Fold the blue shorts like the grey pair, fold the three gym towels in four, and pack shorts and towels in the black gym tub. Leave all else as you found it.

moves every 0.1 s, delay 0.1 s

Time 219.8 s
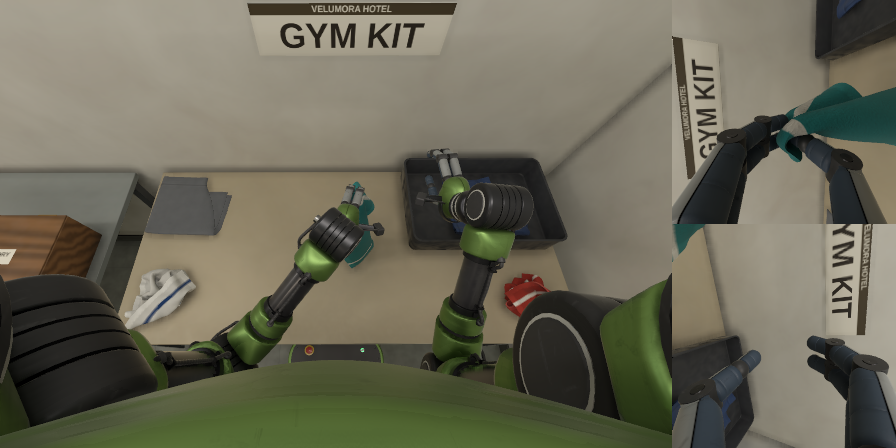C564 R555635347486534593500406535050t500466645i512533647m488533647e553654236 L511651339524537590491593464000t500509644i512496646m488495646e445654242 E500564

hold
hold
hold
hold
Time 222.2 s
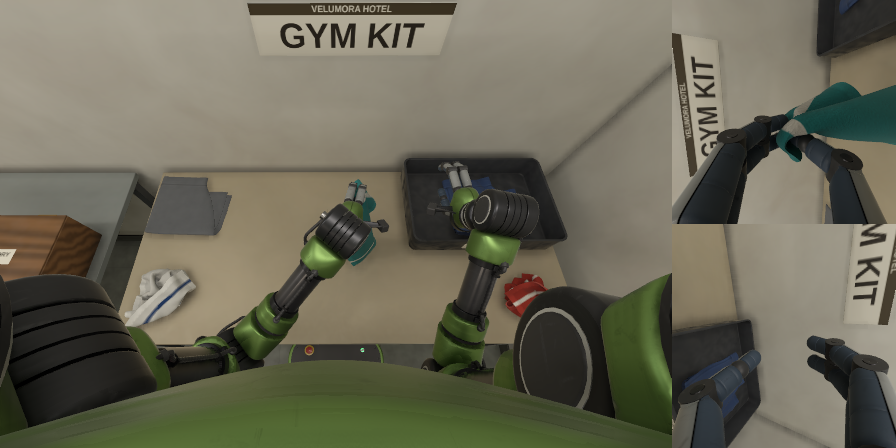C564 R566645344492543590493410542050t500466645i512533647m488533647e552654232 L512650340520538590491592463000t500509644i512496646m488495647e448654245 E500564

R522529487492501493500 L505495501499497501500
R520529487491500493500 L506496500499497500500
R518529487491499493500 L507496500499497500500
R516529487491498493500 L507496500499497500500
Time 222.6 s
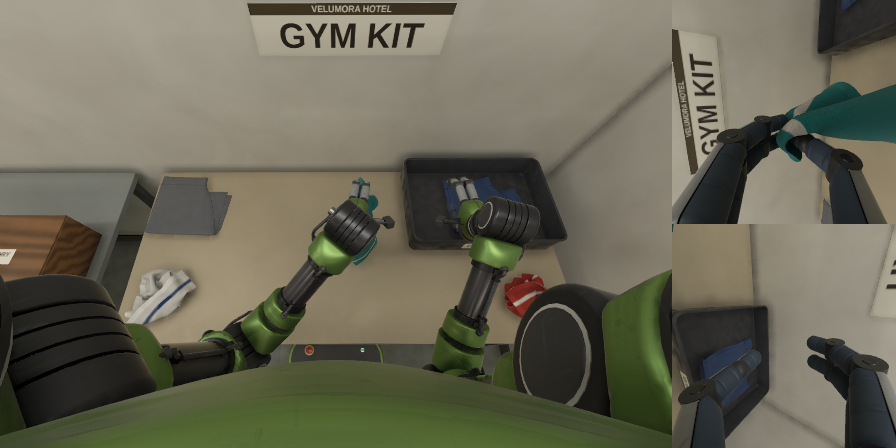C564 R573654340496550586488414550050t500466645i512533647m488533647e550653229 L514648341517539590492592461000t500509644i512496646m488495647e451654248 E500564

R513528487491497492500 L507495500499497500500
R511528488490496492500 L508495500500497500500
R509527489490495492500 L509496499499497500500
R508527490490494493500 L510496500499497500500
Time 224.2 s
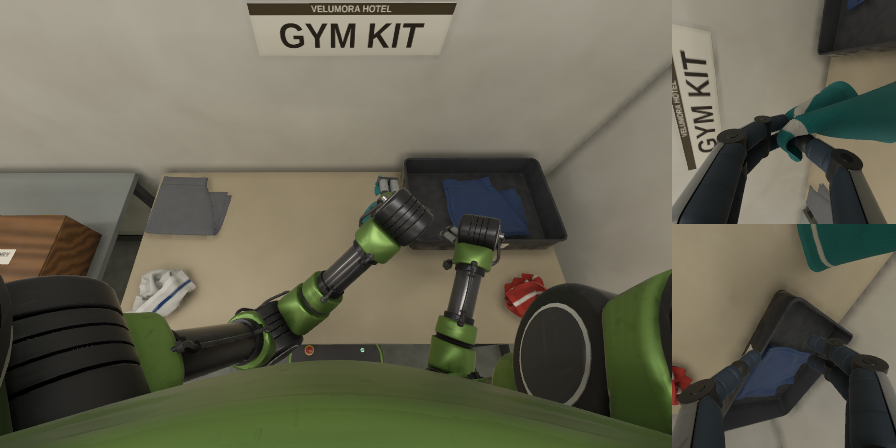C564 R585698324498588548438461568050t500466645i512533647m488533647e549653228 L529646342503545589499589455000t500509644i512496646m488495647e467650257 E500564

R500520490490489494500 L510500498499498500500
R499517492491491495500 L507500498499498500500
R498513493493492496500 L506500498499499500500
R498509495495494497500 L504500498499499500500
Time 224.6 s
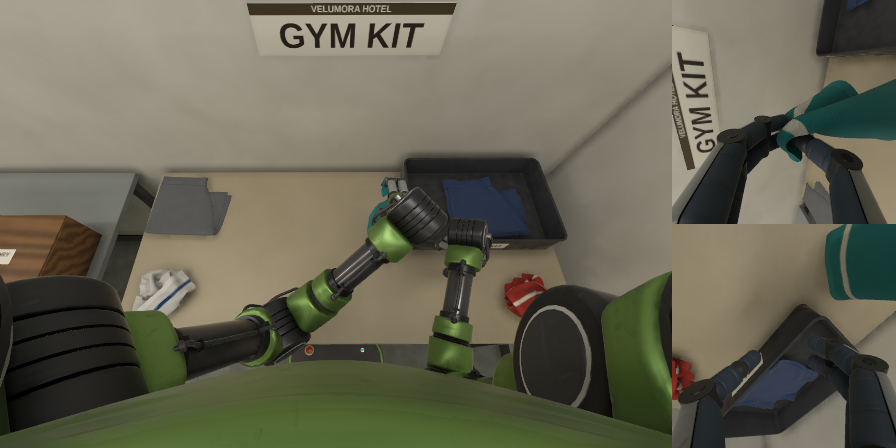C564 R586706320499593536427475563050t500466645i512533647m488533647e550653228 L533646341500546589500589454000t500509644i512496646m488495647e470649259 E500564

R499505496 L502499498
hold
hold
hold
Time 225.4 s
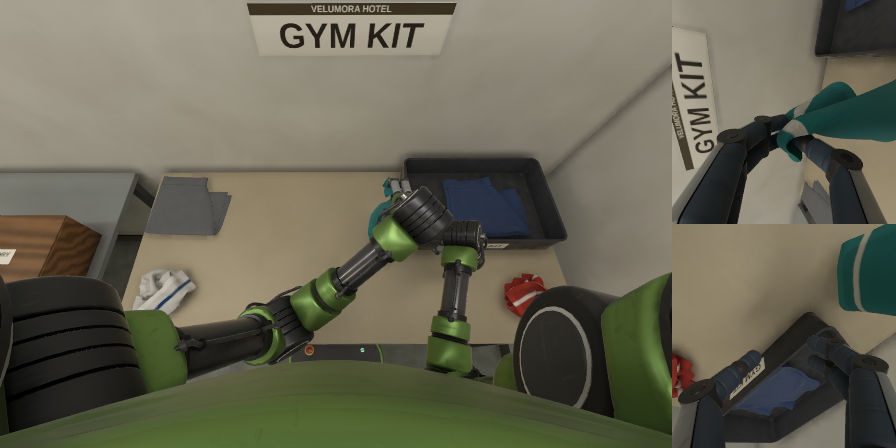C564 R586709319499595531423480560050t500466645i512533647m488533647e550653229 L534646341500547588500588453000t500509644i512496646m488495647e472648260 E500564

L498499498
L498499498
hold
hold
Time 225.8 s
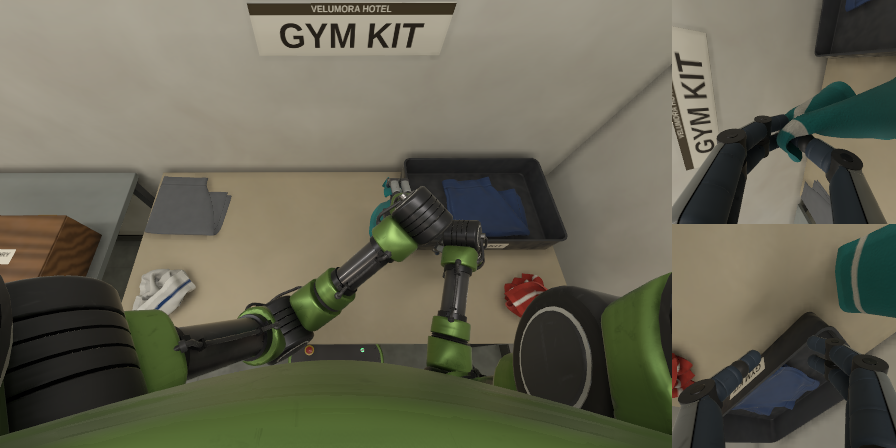C564 R586709319499595531423480560050t500466645i512533647m488533647e550653229 L534646341500547588500588453000t500509644i512496646m488495647e472648259 E500564

hold
hold
hold
hold
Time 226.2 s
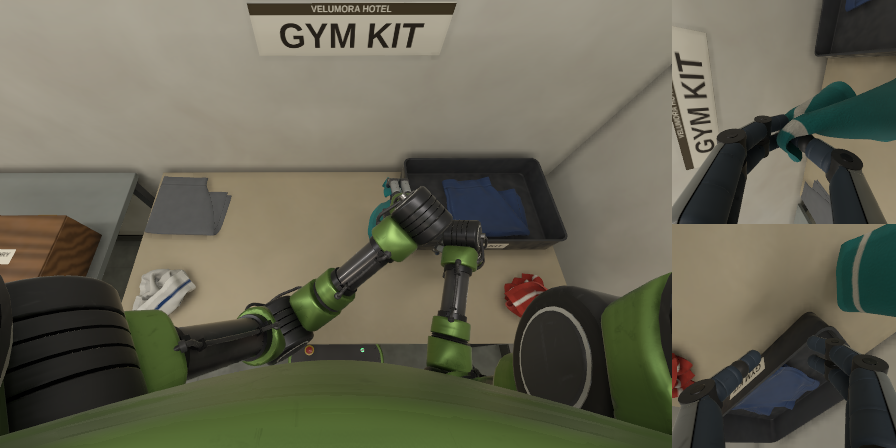C564 R586709319499595531423480560050t500466645i512533647m488533647e550653229 L534646341500547588500588453000t500509644i512496646m488495647e472648259 E500564

hold
hold
hold
hold
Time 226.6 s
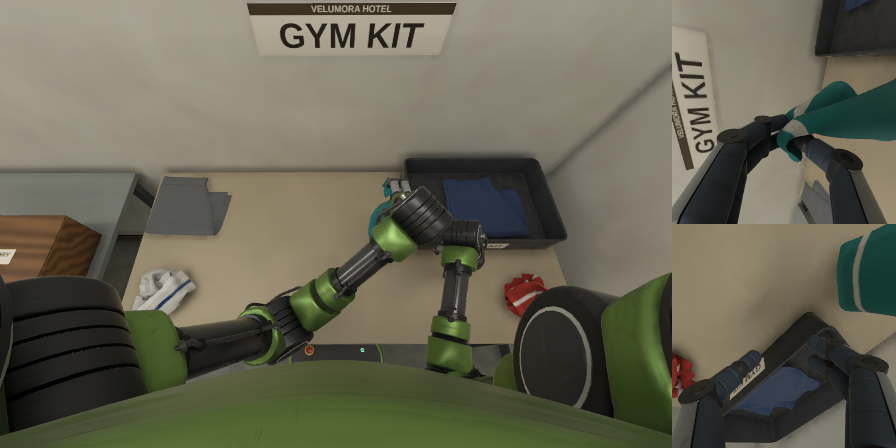C564 R586709319499595531423480560050t500466645i512533647m488533647e550653229 L534646341500547588500588453000t500509644i512496646m488495647e472648259 E500564

hold
hold
hold
hold
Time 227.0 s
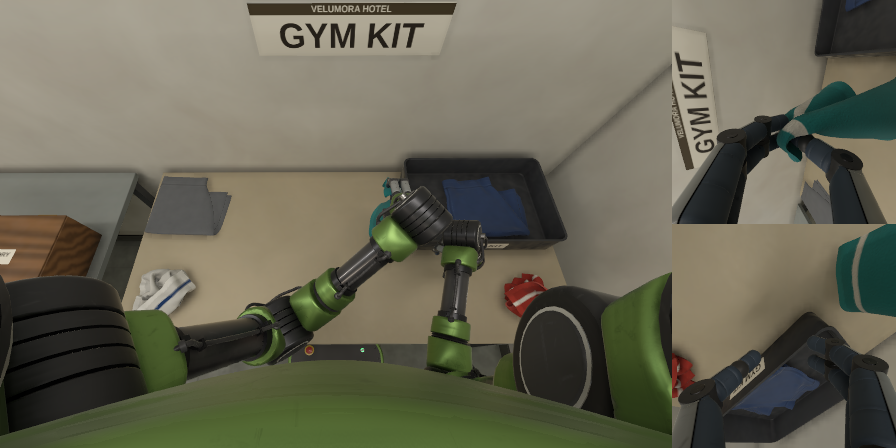C564 R586709319499595531423480560050t500466645i512533647m488533647e550653229 L534646341500547588500588453000t500509644i512496646m488495647e472648259 E500564

hold
hold
hold
hold
R497501498500500501500t500498500i500502500m500502500 L497498499
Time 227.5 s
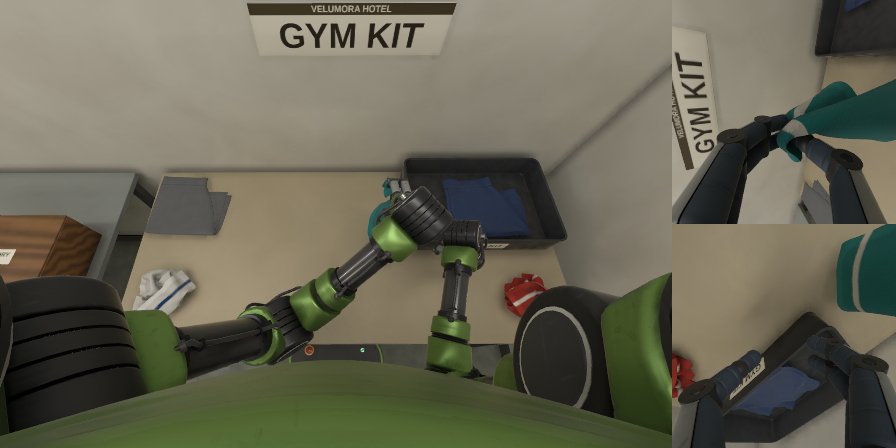C564 R586709319499595531423480560050t500466645i512533647m488533647e550653229 L534646341500547588500588453000t500509644i512496646m488495647e472648259 E500564

R496502497501500502500t500489500i500511500m500511500 L496498499501501500500
R495504496502501504500t500486500i500514500m500514500 L494498500
R494505495503502505500 L493498500501502500500
R493506494504502506500 L492497500501502500500
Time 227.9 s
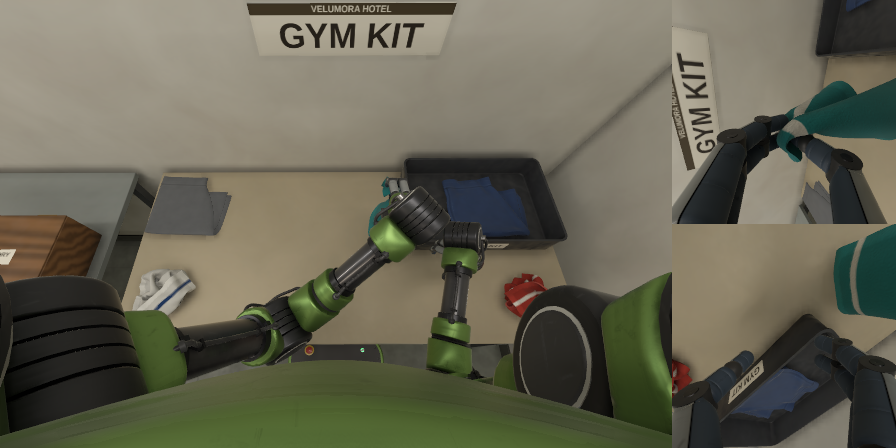C564 R585710319497594533424476561071t500455646i512543647m488543647e550653228 L533646341500546589500589454000t500509644i512496646m488495647e471648259 E500564

R492506494505503507500 L491497500502503500500
R491507494506503508500t500499500 L489496500502503499500
R489507494507504509500 L487496501503504499500
R487507494507505510500 L486495501503504499500
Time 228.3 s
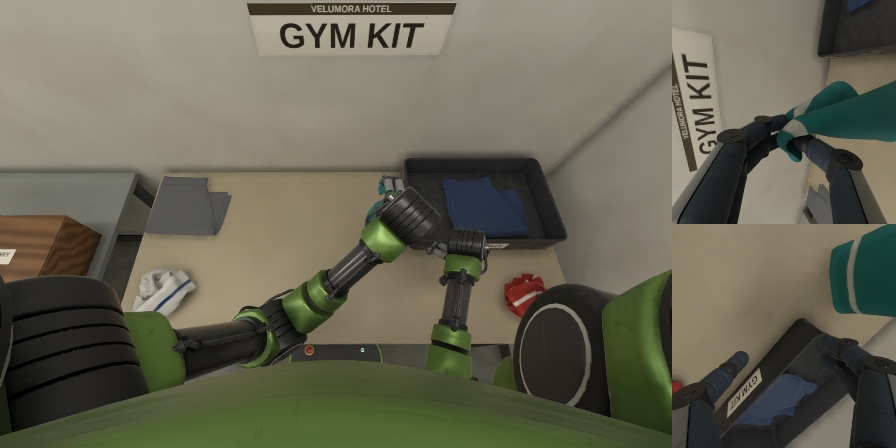C564 R582712317490592538429467561078t500452646i512547647m488547647e549653225 L530645342504545589498589455000t500509644i512496646m488495647e468649258 E500564

R486506494508506511500 L485494501503504500500
R485505494509507512500 L484494500503504500500
R484504495510508513500 L483494500503505500500
R484502497510508514500 L483493500503505499500
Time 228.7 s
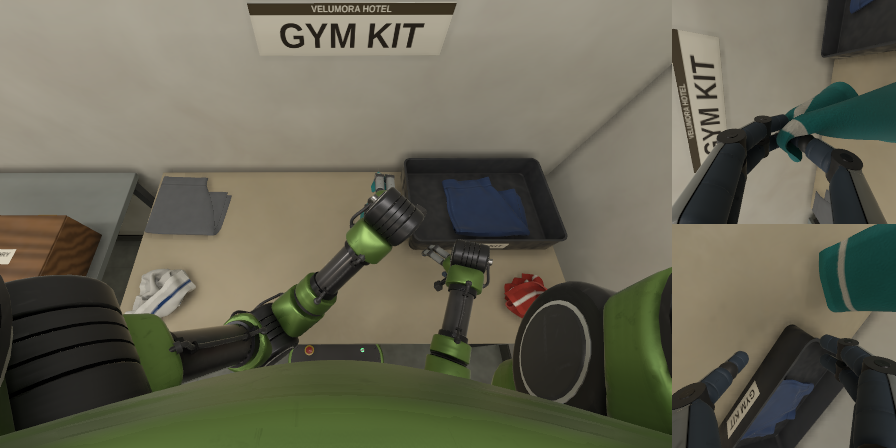C564 R577715316481586548439452562078t500452646i512547647m488547647e546652220 L526643342508542590497591458000t500509644i512496646m488495647e464651256 E500564

R484500499509508514500 L483493500503505500500
R484498501509508513500 L484493501503504500500
R483496503508509513500 L484493501503504500500
R483494505508508513500 L484493501503504500500
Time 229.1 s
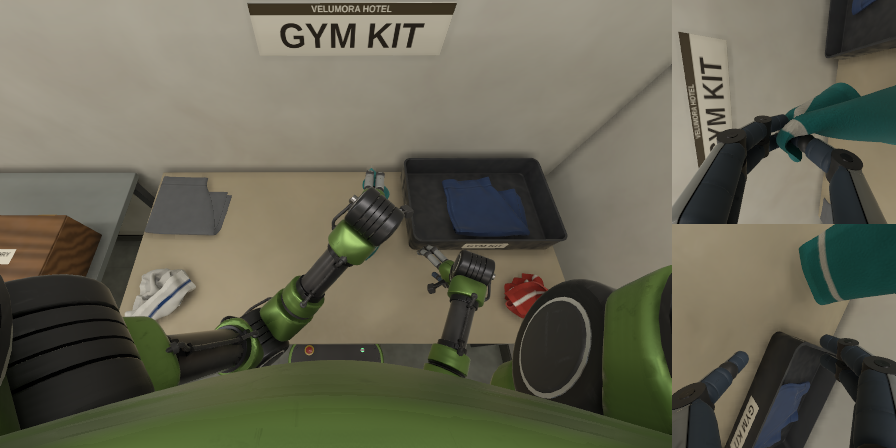C564 R572715316473576559454436562078t500452646i512547647m488547647e542650217 L520641343514539591494592462000t500509644i512496646m488495647e459652254 E500564

R483492507508508514500 L484494501503504500500
R483490509508507514500 L485494501503503500500
R482489510507506514500 L486494502502503500500
R482490510506506515500 L486494501502503500500
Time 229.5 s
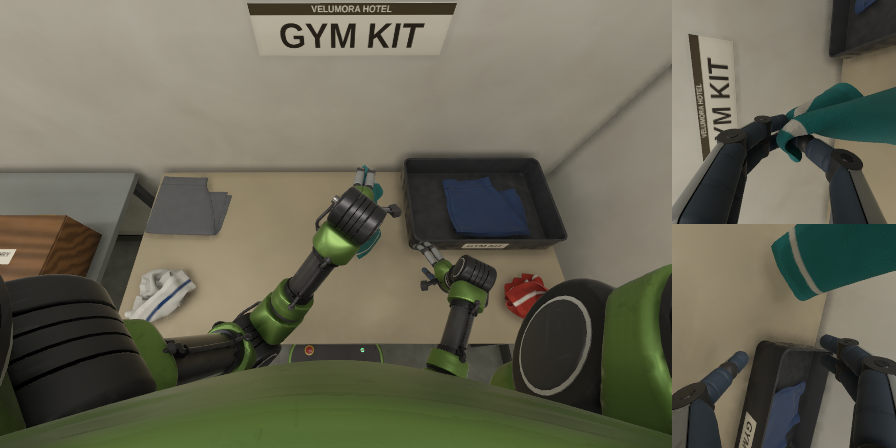C564 R566712319468566568471425559078t500452646i512547647m488547647e541649215 L515639344518536592493593465000t500509644i512496646m488495647e455653252 E500564

R482492509505506515500 L486494501502503500500
R482494508503506515500 L486494501502503500500
R482495507502505515500 L486494501502503500500
R482497506502505516500 L485494501502503501500
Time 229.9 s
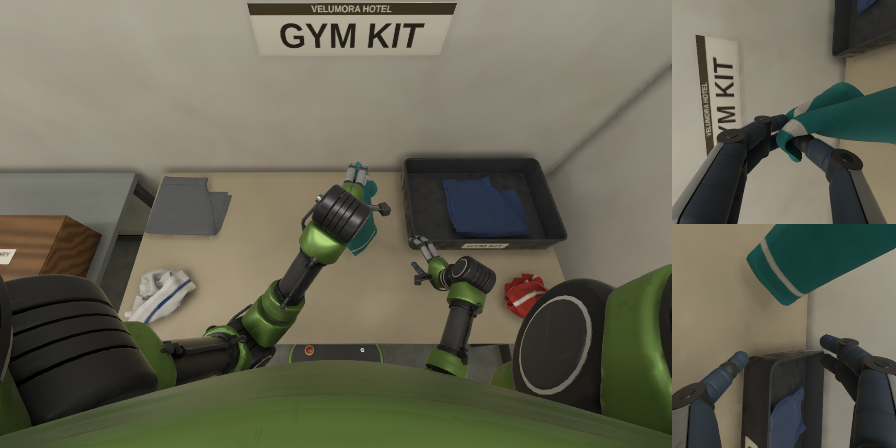C564 R560709323462556574489418556078t500452646i512547647m488547647e541649215 L511637345522534592492594467000t500509644i512496646m488495647e453654250 E500564

R482499504501505516500 L486494501503503500500
R482501503500506517500 L486494501
R482502503499505517500 L487494500502502500500
R483504502498505517500 L486495499502502500500
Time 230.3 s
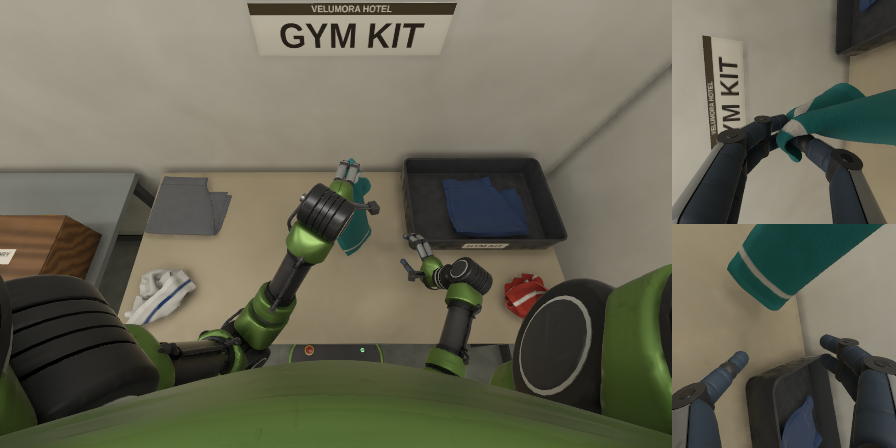C564 R553709325457548577509418556078t500452646i512547647m488547647e541650216 L506635346524532592491595470000t500509644i512496646m488495647e450654248 E500564

R483506501497505517500 L487495499502503500500
R483507500495505518500 L487494500502503500500
R482508500494504518500 L487494500502503500500
R482508500494504518500 L487495500502502500500
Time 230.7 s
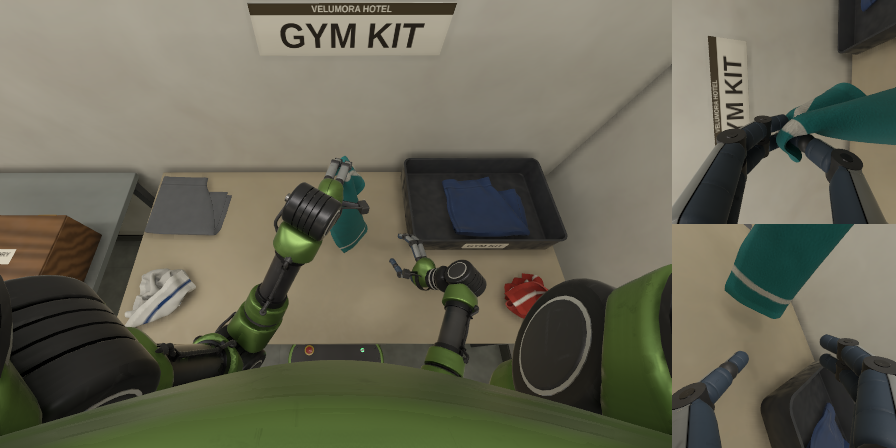C564 R548710325454542578526423558078t500452646i512547647m488547647e542650217 L503634346527530591490595472000t500509644i512496646m488495646e448654246 E500564

R482509499493504518500 L487495500502502500500
R482510498492503518500 L488495500502502500500
R482510498492503518500 L488495499502502499500
R482510498491502518500 L488495499501502499500
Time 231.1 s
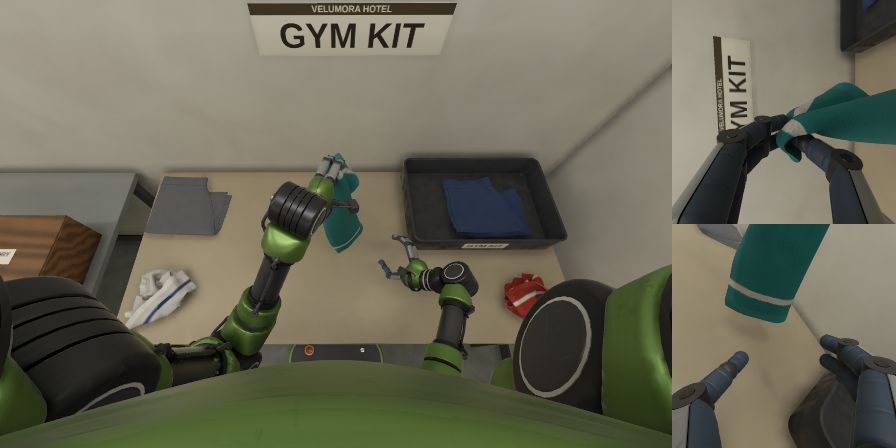C564 R541714325448538577547437563078t500452646i512547647m488547647e544651220 L498632346530528591489596474000t500509644i512496646m488495646e446654245 E500564

R482510497490501519500 L488495500501502499500
R482509497490501519500 L488495500501502499500
R482508498490500518500 L489495501
R482507497489499517500 L489496501502501499500
